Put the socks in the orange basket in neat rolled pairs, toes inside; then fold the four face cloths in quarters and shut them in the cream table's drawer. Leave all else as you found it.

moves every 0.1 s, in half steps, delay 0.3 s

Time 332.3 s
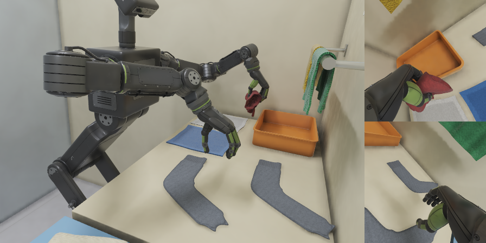C520 R531586424499600500599500486048t515515624i521578626m504578625r487579621l473581609e442528384 L590578547477597506406476526019t515473625i521437626m504440625r488444622l473443610e537558605

hold
hold
hold
E501499
E513492
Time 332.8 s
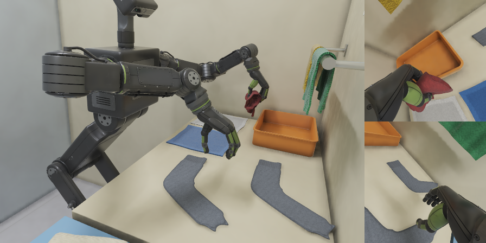C520 R531586423499600500599500486048t515515624i521578626m504578625r487579621l473581609e442528384 L590578547477597506406476526019t515473625i521437626m504440625r488444622l473443610e537558605

E531482
E543475
E537478
hold
hold
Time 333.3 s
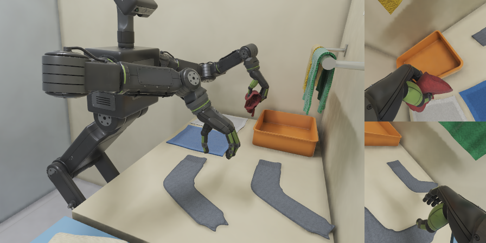C520 R531586423500600500599500486048t515515624i521578626m504578625r487579621l473581609e442528384 L590578547477597507406476526019t515473625i521437626m504440625r488444622l473443610e537558605

hold
hold
hold
hold
L504498501
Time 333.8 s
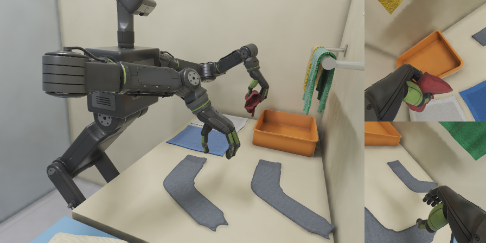C520 R531586423500600500599500486048t515515624i521578626m504578625r487579621l473581609e442528384 L590578547477597507406476526019t515473625i521437626m504440625r488444622l473443610e537558605

L511498502
L521498502
L533498503500500502500
L544498505
L553500508
L556500507500500500500
L555502507500500502500
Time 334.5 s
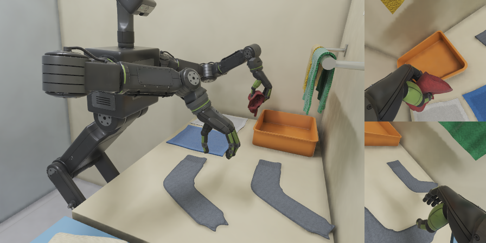C520 R531586423500600500599500486048t515515624i521578626m504578625r487579621l473581609e442528384 L596578548476597507407475526019t515473625i521437626m504440625r488444622l473443610e540558602

L549502509
L545504509
L539506511502502500500
L533510510502502502500
L528520509500502502500
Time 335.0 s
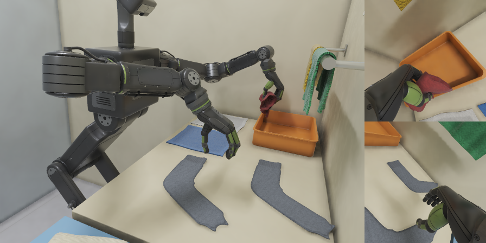C520 R531586423500600500599500486048t515515624i521578626m504578625r487579621l473581609e442528384 L610580550474596507407473526019t515473625i521437626m504440625r488444622l473443610e544556593

L525532511500502502500
L519548513500504502500
L517556513500504502500
L518558509500504502500
L519558502
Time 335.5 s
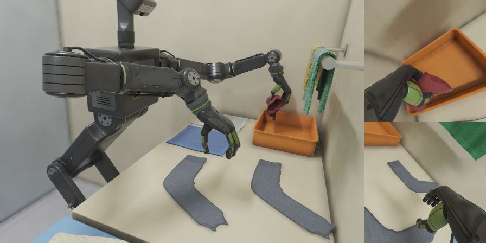C520 R531586423500600500599500486048t515515624i521578626m504578625r487579621l473581609e442528384 L619586553472596508408471528019t515473625i521437626m504440625r488444622l473443610e546556588

L520552498500502498500
L523548493499502496500
L527544491499500494500
L530540488499500494500
L532532487498500490500
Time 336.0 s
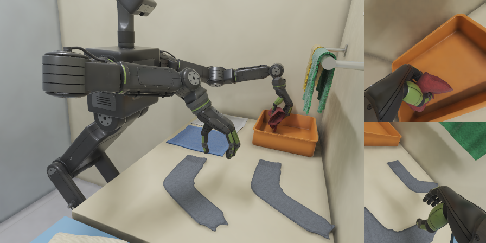C520 R531586423500600500599500486048t515515624i521578626m504578625r487579621l473581609e442528384 L625602555471595509410470531019t515473625i521437626m504440625r488444622l473443610e547560583

L532526487495500485500
R498498500 L529518490495500485500
L523512491495500487500
L515506493
L507504494499500494500
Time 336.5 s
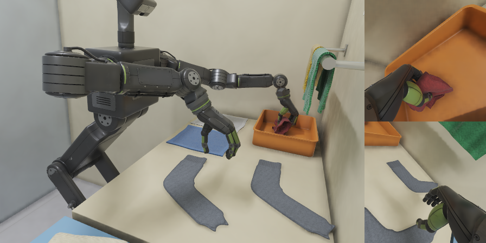C520 R531586423500600500599500486048t515515624i521578626m504578625r487579621l473581609e442528384 L633611552478597507408477531019t515472625i521437626m504440625r488444622l473443610e549561576

L504498497
L500498500
hold
hold
hold
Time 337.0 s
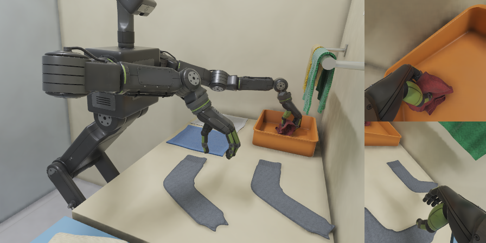C520 R531586423500600500599500486048t515515624i521578626m504578625r487579621l473581609e442528384 L637613550485599505407484532019t515472625i521437626m504440625r488444622l473443610e549562573

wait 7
L496498503496498493500
L493496504495498485500
L489496504493500477500
L487494505491500473500e468532572
L487496505488500472500i500502500
L487496505488500472500
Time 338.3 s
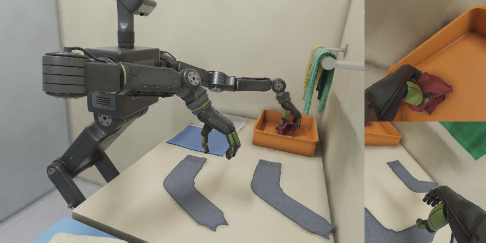C520 R531586423500600500599500486048t515515624i521578626m504578625r487579621l473581609e442528384 L637613550490599503406490531019t515472625i521437626m504440625r488444622l473443610e547565579

L490496502491500475500m500501500
L492496502494500481500t500497500m500502500
L494498501496500489500r500502499
Lt500496499i500502499l500501500
Li500503499m500502499r500502499
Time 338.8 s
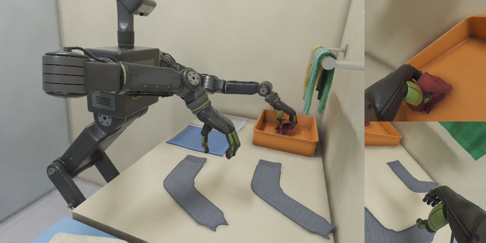C520 R531586423500600500599500486048t515515624i521578626m504578625r487579621l473581609e442528384 L635612551517598494407518532018t515472625i521438626m504440626r488444622l473443610e537573597

hold
Lr500502500
Lt500497500i500501500m500501500r500501500
L496496501500500502500t500507502i500491502m500490502r499489502l498489502
L494494501501500504500t500523502i500475502m500472502r500473502l497473501
L494494501503500504500t500531499i500468499m501468500r500461499l499465497
Lt500527497i500475497r501471498l502472494
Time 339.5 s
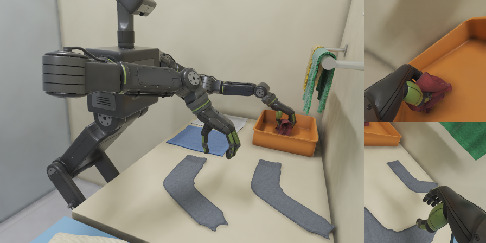C520 R531586423500600500599500486048t515515624i521578626m504578625r487579621l473581609e442528384 L635612551520598493407521531016t515471625i521438626m504441626r487445622l472444610e536574598

L496494501500500502500t500514498i500487498m500486498r501484498l501485495
L496494501t500505499r501494499l501493497
L498494500500500502500m500496499r500497499l501497499
L498494500t500499500
L498494500500500502500
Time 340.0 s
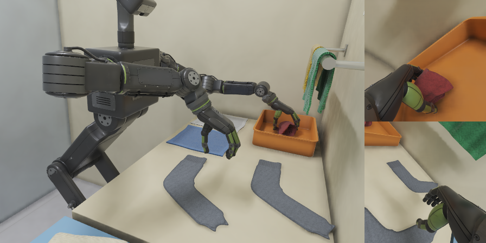C520 R531586423500600500599500486048t515515624i521578626m504578625r487579621l473581609e442528384 L634612551517598494407518532087t515505624i521402625m504404626r488403622l471403606e537573598

hold
L496496501500500502500
L496496501
L498494500502500502500
hold
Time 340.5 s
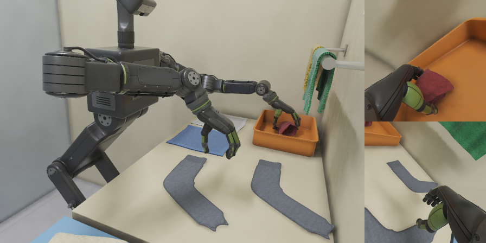C520 R531586423500600500599500486048t515515624i521578626m504578625r487579621l473581609e442528384 L634611551516599494407517532088t515505624i521401626m504402625r487401621l472401605e537573597

L496496499500500502500
L496494499500500502500
L498494500500500502500
L498494500500500502500
L496496501500500502500
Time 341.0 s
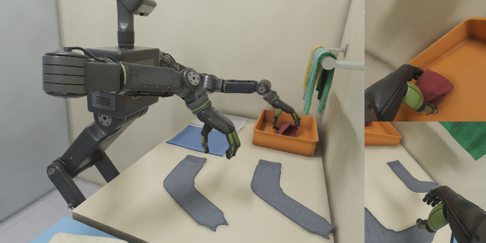C520 R531586423500600500599500486048t515515624i521578626m504578625r487579621l473581609e442528384 L634611551513599495406514532088t515505624i521401626m504402625r487401621l472401605e538572597

L496494501500500502500
L498494500500500502500
L498494500500500502500
L496496501502500502500
L496496501502500502500
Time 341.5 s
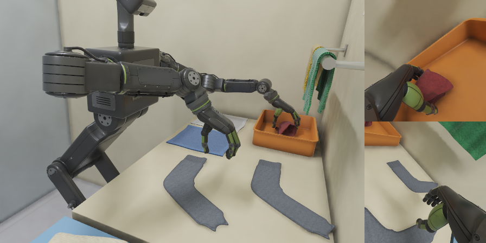C520 R531586423500600500599500486048t515515624i521578626m504578625r487579621l473581609e442528384 L634610552511599496406512532088t515505624i521401626m504402625r487401621l472401605e538571596

hold
L498494498
L498484498
L498468500
L495448503500500502500
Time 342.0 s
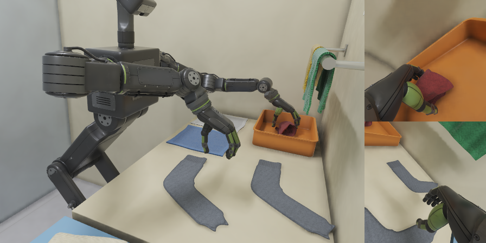C520 R531586423500600500599500486048t515515624i521578626m504578625r487579621l473581609e442528384 L633609552510599497406510532088t515505624i521401626m504402625r487401621l472401605e539571596

L490436502
L486434501501502504500
L480442500501504506500
L469446498503506505500
L456452495504508507500
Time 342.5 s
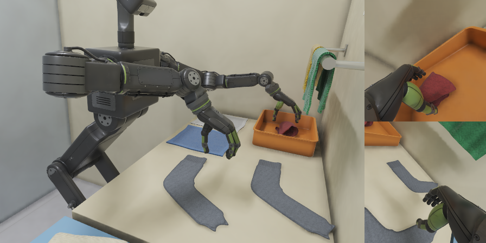C520 R531586423500600500599500486048t515515624i521578626m504578625r487579621l473581609e442528384 L632598552509600497406509532088t515505624i521402626m504402625r487401621l472401605e540566597

L445456491504508507500
L440462488504508507500
L447474490501506506500
L462484491501504504500e495490513
L481492496
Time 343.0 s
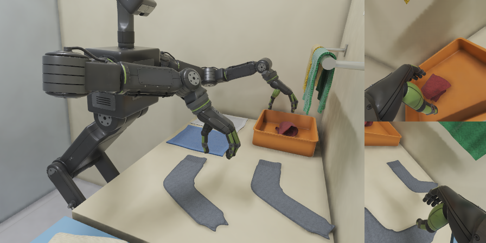C520 R531586423500600500599500486048t515515624i521578626m504578625r487579621l473581609e442528384 L622586550503600499407503538088t515505624i521402626m504402625r487401621l472401605e539562601

hold
hold
hold
hold
hold
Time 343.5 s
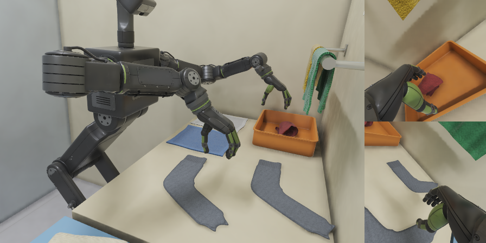C520 R531586423500600500599500486048t515515624i521578626m504578625r487579621l473581609e442528384 L615583549500600500408500540088t515505624i521402626m504402625r487401621l472401605e538561603

hold
L496496499
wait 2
Rt500501500i500498500m500499500r500499500 Lt500498500m500501500r500502500l500501500
R500498500t500504500i500497500r500496500l500496500 L495498497500502500500t500488500i500511500m500512500r500513500l500510504
R504498501t501517498i500491499m500495499 L491496494500504500500t500488500l500508503
R511500502t500505500i500497500m500498500 L481496487500508500500t500489500i500510500m500512500r500512500l500510503
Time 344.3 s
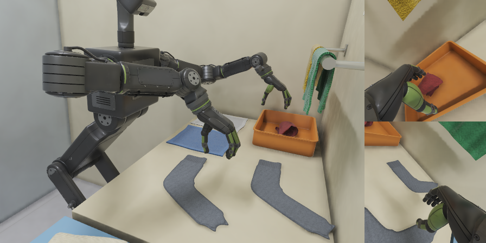C520 R531586423500600500599500486048t515515624i521578626m504578625r487578621l473581609e442528384 L615583549500600500408500540087t515504624i521402626m504402625r487401621l472402606e538561603

R516502501500498500500t501515497i500491498m500494499 L474496483500512500500t500489500i500510500m500512500r500512500l500514501
R523502502t499493501i500503500m500500501 L464496475500516500500t500489500i500511500m500512500r500512500l500513500
R529502502500498500500 L457494470500520500500t500490500i500511500m500512500r500512500l500510499
R533504502500496498500i500505501m500502500 L450494463500524500500t500491500i500512500m500511500r500510500l500509500
R535508503 L447494460500526500500t500491500i500506500m500505500r500505500l500505500
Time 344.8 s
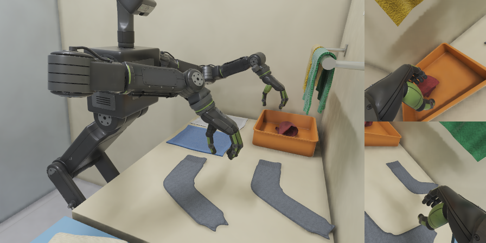C520 R535586424499600500599501487027t516529623i521569624m504573625r487575621l473577609e446527384 L610582545500600500412500548049t515485625i521420626m504422625r487423622l472422610e537561604

R535510503500498500500 L447496458500528500500t500497500i500507500m500504500r500503500l500504500
R535510503500496500500 L449496457500528502500t500496500
R535512503 L451496457500528502500t500497499i500504499m500502499
R533514503500496498500 L455496458500528500500t500497500i500501500m500501500
R533514503 L457498458500528500500t500499500
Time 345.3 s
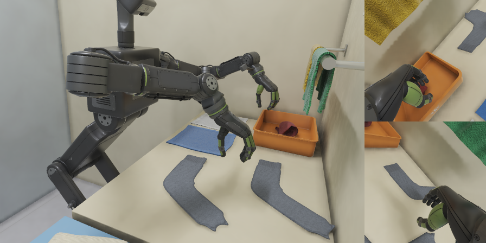C520 R545589425499600500599501490040t514519624i521574625m504575625r487575621l473577609e455528387 L597582534500600500426500568027t515475625i521433626m504433626r487432622l472431609e536563605

R531514504500498498500 L459498459500526500500i500499500
R531514504500496500500 L461498457500526500500
R529516502 L463500458500528500500
R529516502500498498500 L463502458500528500500
R527518503500496498500 L463504460500528500500
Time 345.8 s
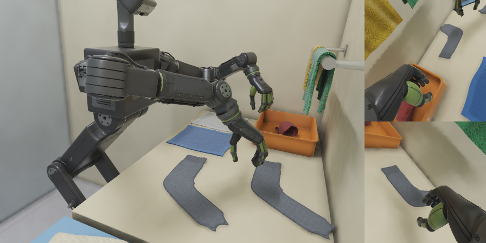C520 R554593426499600500600501493040t514519624i521574625m504575625r487575621l473577609e463530390 L586582522500600500445500584024t515473624i521434625m504434626r487433622l472431609e538564601

R527518503 L463506460498528500500
R527516503500498498500 L465508460498526500500
R526518505500498498500 L465510460500526500500
R524520505 L465510460500528500500e511504473
R523522504500498500500 L468510462500528500500
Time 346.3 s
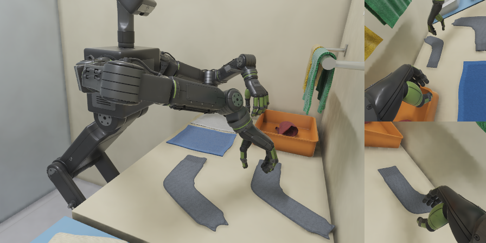C520 R561598426500600500600500495040t514519624i521574625m504575625r487575621l473577609e469532392 L578583512500600500467500594024t515473624i521434625m504434626r487433622l472431609e540566596

R523524502 L472512463500526500500
R521526504e526512517 L472514463500526500500
R519528504e522510516 L474514460500526500500
R517526503 L476514464500524500500
R515524501 L480512469500522500500
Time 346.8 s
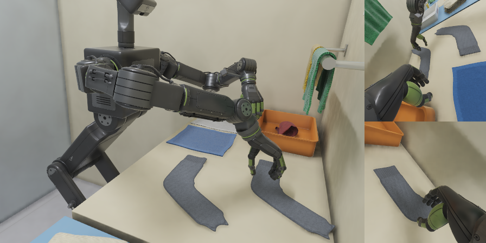C520 R568605428500600500600500497040t515519624i521574625m504575625r487575621l473577609e475536396 L570587502500600500491500600024t515473624i521434625m504434626r487433622l472431609e543568589

R511520502 L483510477500518500500
R507516503 L488508482500514500500
R505510503 L491504487500510500500
L494502493498506500500
R498500500
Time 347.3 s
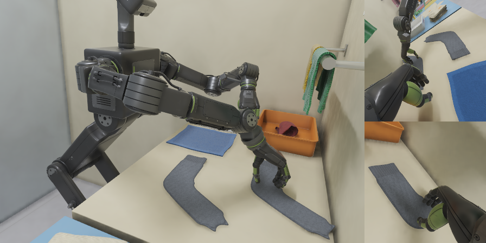C520 R573612428500600500600500497040t515519624i521574625m504575625r487575621l473577609e480539399 L565591493500600500511500599024t515473624i521434625m504434626r487433622l472431609e545571581

L498500500500500500500
L498498500
R498498500
hold
R498502500
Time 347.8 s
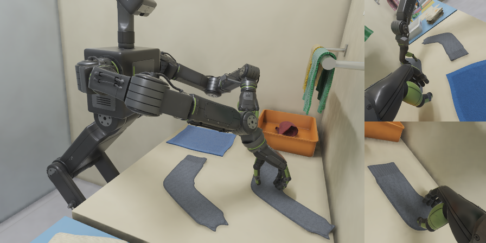C520 R573613428500600500600500497040t515519624i521574625m504575625r487575621l473577609e481540400 L564592492500600500515500599024t515473624i521434625m504434626r487433622l472431609e545572579

R498508500
R498512500
R498512500
R498510500
R498510500
hold
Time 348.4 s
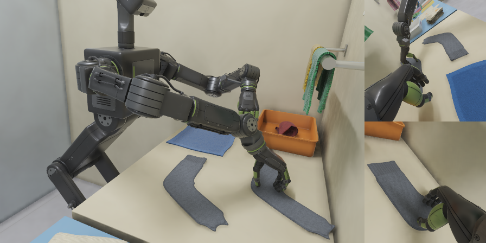C520 R573616429500600500600500497040t515519624i521574625m504575625r487575621l473577609e481542400 L564592492500600500515500599024t515473624i521434625m504434626r487433622l472431609e545572579

hold
Rt501501500 L498498500
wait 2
R492502502
R486502501
R475502499
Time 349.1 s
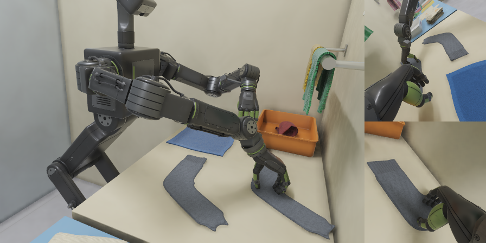C520 R573617428500600500600500497040t515519624i521574625m504574625r487575621l473577609e482543401 L564592492500600500515500599024t515473624i521434625m504434626r487433622l472431609e545572579

R465502499
R457502498t500498500
R453502497
R453502497
R453502497
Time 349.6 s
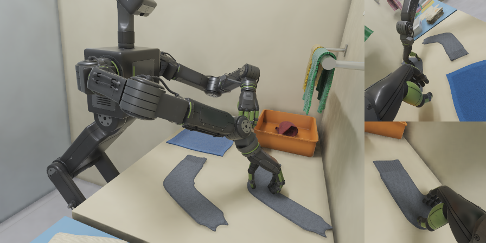C520 R567617428500600500600500497039t515521624i521574625m504575625r487575621l473577609e477542397 L564592492500600500515500599024t515473624i521434625m504434626r487433622l472431609e545572579

R453502499t500498501
R453502499t500497501m500500501
R451504498
R451504498
R453504497
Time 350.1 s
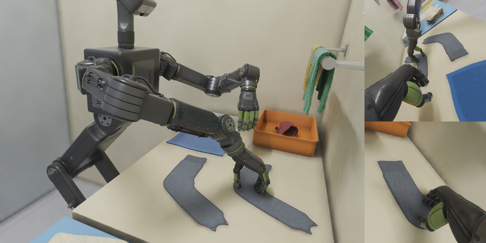C520 R556617428501600500600499497039t515520624i521574625m504575625r487575621l473577609e468541391 L564592492500600500515500599024t515473624i521434625m504434626r487433622l472431609e545572579

R453504499
R455504499t500497500m500499499
R459504498
R469504498
R480504500
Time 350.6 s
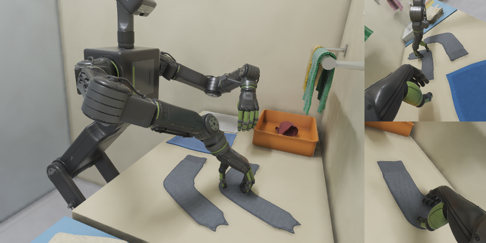C520 R544616427501600500600499497040t515520625i521574625m504574625r487575621l473577609e459541387 L564592492500600500515500599024t515473624i521434625m504434626r487433622l472431609e545572579

R488504500
hold
hold
R496504501
Rt500503500i500495500m500496500r500496500l500496500
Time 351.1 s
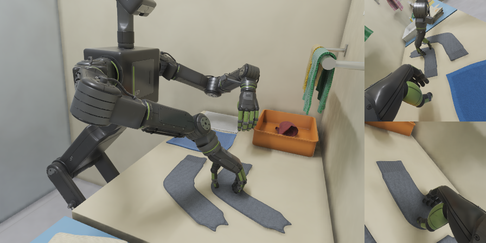C520 R540616427500600500600500497040t515519624i521574625m504574625r487575621l473577609e456542386 L564592492500600500515500599024t515473624i521434625m504434626r487433622l472431609e545572579

R496498501500502500500t500504500
R496488499500506500500t500504500i500495500m500496500r500496500l500496500
R499470496500510500500t500504500i500496500m500496501r500496500l500495500
R503456493500514500500t500504500i500497500r500496500e502474502
R504458491500520500500t500501500i500499500m500501500r500496500l500496500
R504468487500524500500t501514496i500492498m500496498r500494500l500494500
R505480483500526500500t500502500i500499500m500499500r500500501l500500499
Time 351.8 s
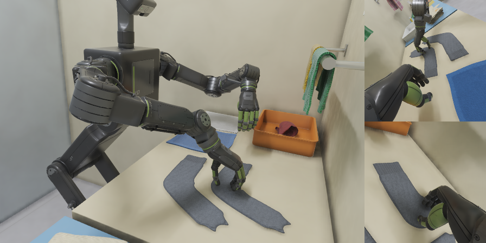C520 R540612426500600500600500490028t515524624i521567625m504568626r487568621l472570609e455539386 L564592492500600500515500599024t515473624i521434625m504434626r487433622l472431609e545571579

R508484480500528500500t500508498i500496499m500497499r500502500l500502500
R512486477500528500500t501515496i500493498m500495499
R511488475498526500500t500496501i500503500m500501500r500501500
R513490471498526500500i500506502
R514490471500526500500m500503501
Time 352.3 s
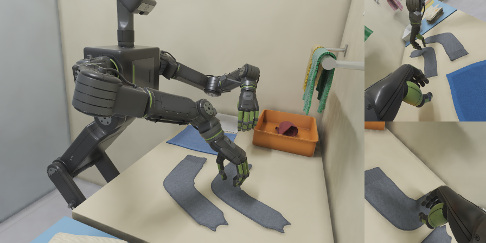C520 R543606421500600501594500466010t516537622i521560624m504564624r487567621l472569609e457537386 L564592492500600500515500599024t515473624i521434625m504434626r487433622l472431609e545571579

R516490466500526500500
R517492464500526500500
R521492461500528498500
R520494459500528498500
R522494457500526500500
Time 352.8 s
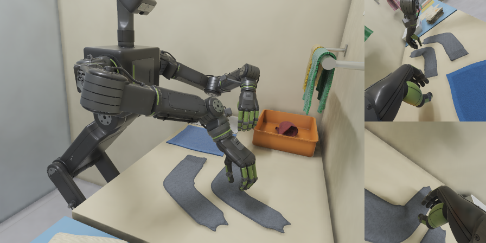C520 R547604412500600500583500444024t515527624i521566626m504566625r487567622l472569609e461536388 L564592492500600500515500599024t515473624i521434625m504434626r487433622l472431609e545571579

R523494454498526500500
R527494452498526500500
R527496450500526500500
R524496456500522500500
R519496463500516498500
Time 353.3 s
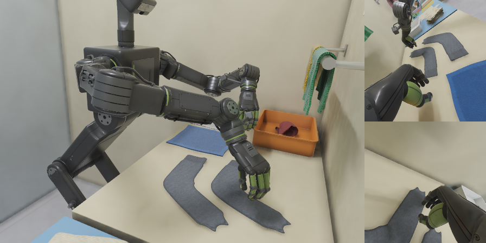C520 R554603399500600500567500425024t515527624i521566626m504566625r487567622l472569609e466537390 L564592492500600500515500599024t515473624i521434625m504434626r487433622l472431609e545571579

R511496475498512498500
R505496485498508500500
R503498493
R500498498
hold
